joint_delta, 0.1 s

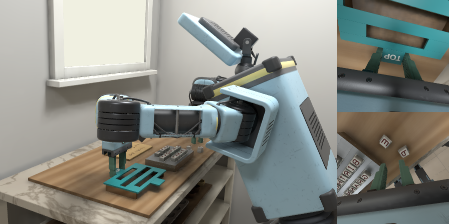R joints 119 33 -88 135 92 -92 -50, 328 -103 74, 0 0 -100, -47 -88 0, 27. L joints 129 61 -106 118 91 -81 61, 445 290 39, 0 -1 -100, -7 100 -1, 43. Torso joints 380. Base. Camera -176 1075 471, 47 -85 -21, -87 -49 5

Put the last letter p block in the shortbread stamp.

R481553493531477502310500 L500500500500500500500490
